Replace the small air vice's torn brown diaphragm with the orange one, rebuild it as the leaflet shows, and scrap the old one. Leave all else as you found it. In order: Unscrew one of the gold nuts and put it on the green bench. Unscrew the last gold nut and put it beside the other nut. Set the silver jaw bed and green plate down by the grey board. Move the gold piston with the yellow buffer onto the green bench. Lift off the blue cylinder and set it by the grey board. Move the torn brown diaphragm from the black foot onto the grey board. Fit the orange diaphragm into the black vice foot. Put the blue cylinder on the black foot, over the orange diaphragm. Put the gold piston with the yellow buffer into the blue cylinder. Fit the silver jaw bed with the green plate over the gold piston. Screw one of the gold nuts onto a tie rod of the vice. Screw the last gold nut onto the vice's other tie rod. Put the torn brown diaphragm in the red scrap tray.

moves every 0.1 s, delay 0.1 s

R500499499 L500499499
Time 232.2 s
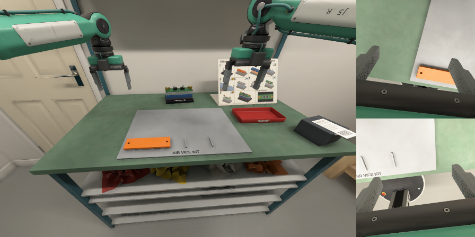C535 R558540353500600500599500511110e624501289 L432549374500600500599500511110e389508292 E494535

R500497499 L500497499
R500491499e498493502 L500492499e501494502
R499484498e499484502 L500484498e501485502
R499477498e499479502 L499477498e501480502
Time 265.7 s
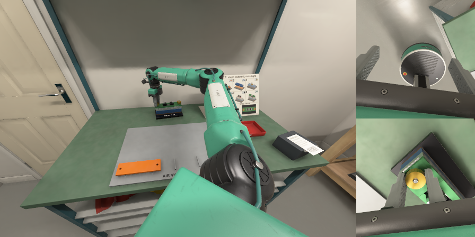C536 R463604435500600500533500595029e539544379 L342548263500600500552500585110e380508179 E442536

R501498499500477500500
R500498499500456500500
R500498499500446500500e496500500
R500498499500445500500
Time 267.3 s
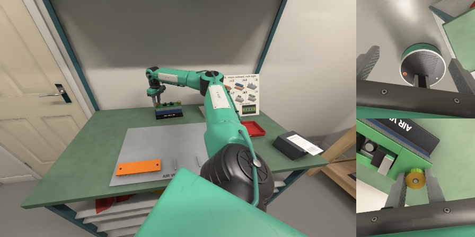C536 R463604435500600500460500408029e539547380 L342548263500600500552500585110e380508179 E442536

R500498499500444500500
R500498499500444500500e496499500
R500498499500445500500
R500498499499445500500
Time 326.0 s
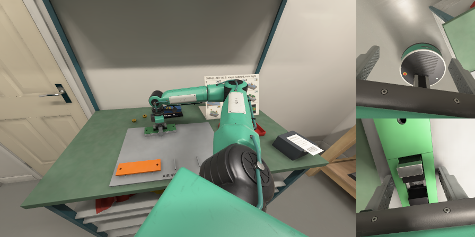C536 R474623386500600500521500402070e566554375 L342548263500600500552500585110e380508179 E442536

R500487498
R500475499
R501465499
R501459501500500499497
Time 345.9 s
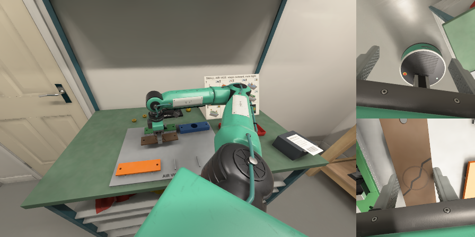C536 R477615359500600500521500402053e569558374 L342548263500600500552500585110e380508179 E442536

R501513499
R500503499
hold
hold
R501504499
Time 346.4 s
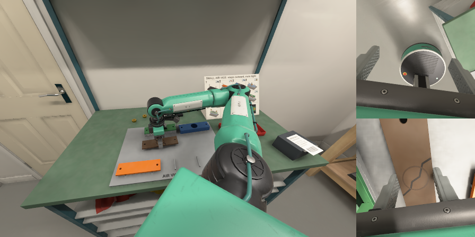C536 R477619359500600500521500402053e569559374 L342548263500600500552500585110e380508179 E442536

R501510499
R500511499
R500508498500500500517
R500503498
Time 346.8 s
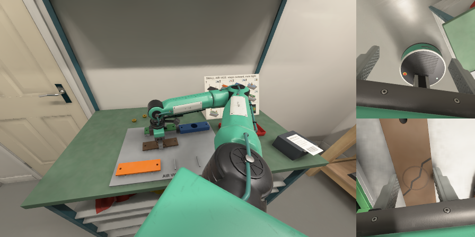C536 R477623359500600500521500402053e568560374 L342548263500600500552500585110e380508179 E442536

hold
R501499499
R501497499
R500488499
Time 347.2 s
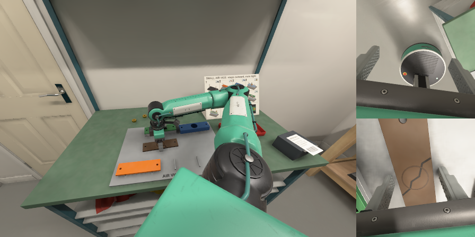C536 R477624359500600500521500402070e569560374 L342548263500600500552500585110e380508179 E442536

R500477499
R499466496
R496461493
R488463484500501500500e481485506
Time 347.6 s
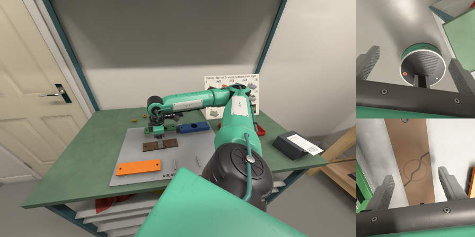C536 R477615358500600500521500402070e569559374 L342548263500600500552500585110e380508179 E442536

R481470475e471484510
R476480467500502500500e462485511
R473492461500503499500e453484511
R471497459500503500500e449484509
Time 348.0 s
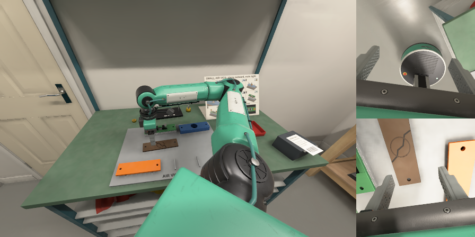C536 R468603347500600500518500402070e552551379 L342549263500600500552500585110e380508179 E442536

R470498459500503500500e447487507
R472499460500503500500e446487503
R473501462500502501503e449487500
R480505471500501501500e461494499
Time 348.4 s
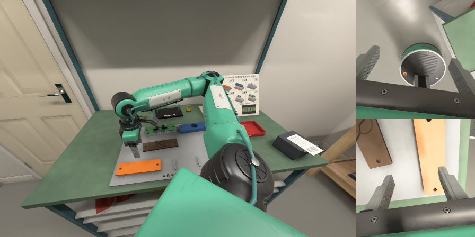C536 R455602329501600501514501401070e530544380 L342548263500600500552500585110e380508179 E442536

R488509482e475500499
R496507492499501500500
R500502497499501500503
R501499499500500500503
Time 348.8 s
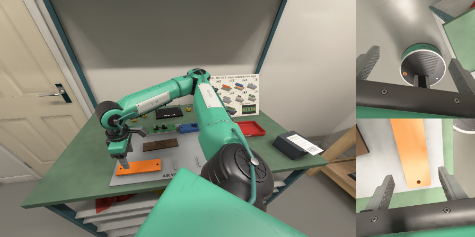C536 R451605323500600500513500401070e524544380 L342548263501600500552500585110e380508179 E442536

hold
hold
hold
hold
hold
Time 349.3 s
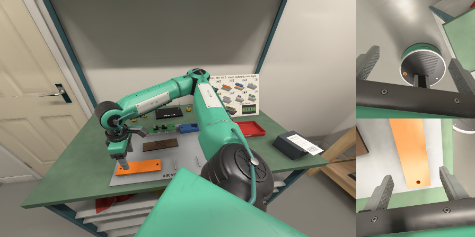C536 R451605323501600500513500401073e523544380 L342548263500600500552500585110e380508179 E442536

hold
hold
hold
R501500500
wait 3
R500511500
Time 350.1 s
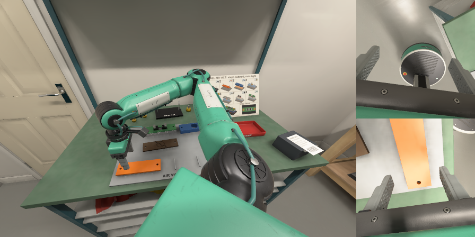C536 R451605323501600500513500401073e523544380 L342548263500600500552500585110e380508179 E442536

R500524500
R501531500
R500530500500499501500
R501524499
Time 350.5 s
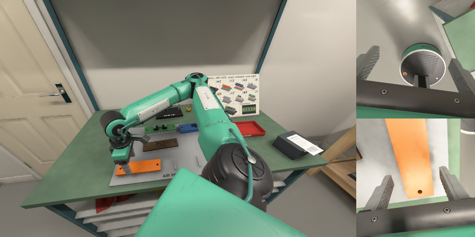C536 R450617323500600500513500401073e522550381 L342548263500600500552500585110e380508179 E442536

R501516499
R501508499
hold
hold
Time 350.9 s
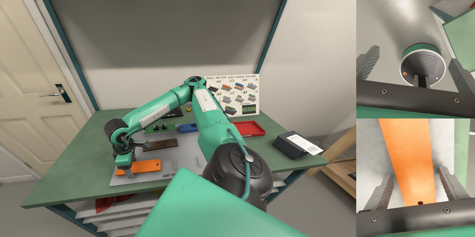C536 R450622323500600500514500401073e522553381 L342548263500600500552500585110e380508179 E442536

R500499499500500500460
R500499499500500500460
R501499499500500500460
R501499499500500500490
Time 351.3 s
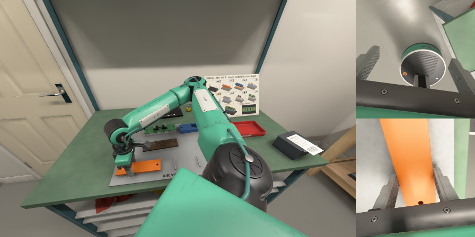C536 R450622323500600500514500401053e522553381 L342548263500600500552500585110e380508179 E442536

R501497500500500500490
R500486500500500500490e498491498
R500473499
R500462499
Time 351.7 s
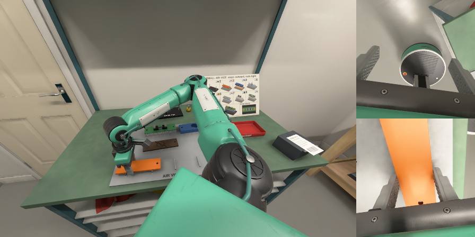C536 R450616323500600500514500401053e523550381 L342548263500600500552500585110e380508179 E442536

R501456500
R502454506
R504457514
R507467528e523492499
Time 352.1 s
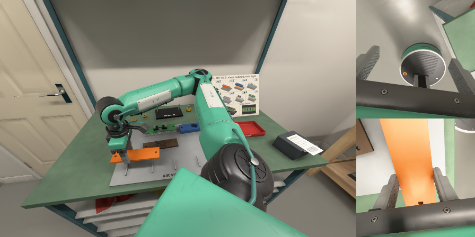C536 R451600326500600500514500401053e526545380 L342548263501600500552500585110e380508179 E442536

R510478541e532499500
R512489549500499500500
R512496552
R513499553501499500500
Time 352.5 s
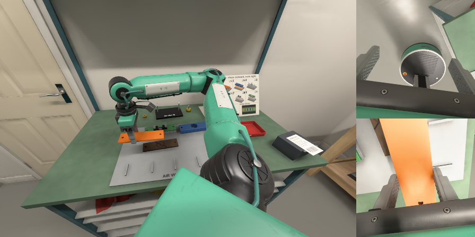C536 R455592344500600499515499401053e539544380 L342548263500600500552500585110e380508179 E442536

R513499554501499500500
R512499553501499499500
R512500553501499499500e515503497
R512500553501499500500
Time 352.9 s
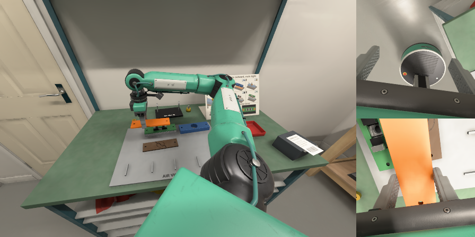C536 R461592371500600499516499401053e553549378 L342548263500600500552500585110e380508179 E442536

R512499553501499500500
R512499553501498500500
R512499553
R512499553
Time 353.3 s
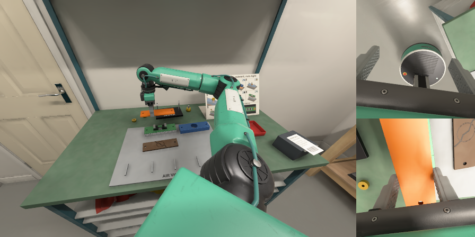C536 R466591395500600499519499402053e557551378 L342548263500600500552500585110e380508179 E442536

R512499553501499500500
R512499553e491495502
R512498554502499500500
R511498553502499500500
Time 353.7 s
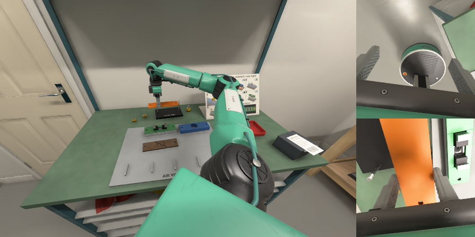C536 R472592418500600499520499402053e555551378 L342548263500600500552500585110e380508179 E442536

R511500550
R509504540501499499500
R506509528
R502510514
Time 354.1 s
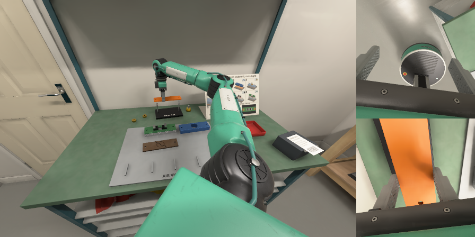C536 R476594436500600499521499402053e549551379 L342548263500600500552500585110e380508179 E442536

R500508503
R500503498
R500500498
hold
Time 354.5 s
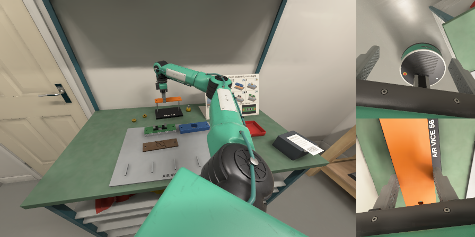C536 R476596438500600500521500402053e548551379 L342548263500600500552500585110e380508179 E442536

hold
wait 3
R500497498
hold
R500498498
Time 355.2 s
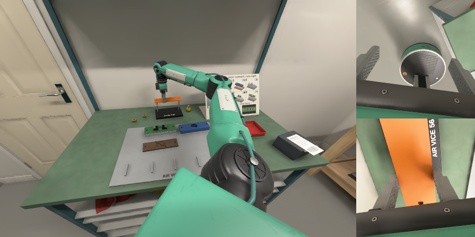C536 R476596438500600500521500402053e548551379 L342548263500600500552500585110e380508179 E442536

hold
hold
R500502499500499500500
R500506499
R500507499
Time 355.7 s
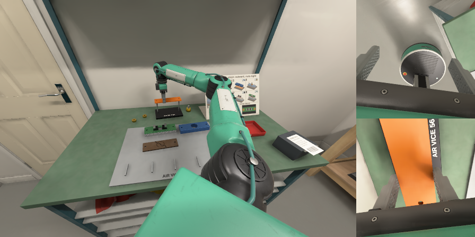C536 R475598438500600500522500402053e548552379 L342548263500600500552500585110e380508179 E442536

R501506498
R501505498
R501504499
R500502499
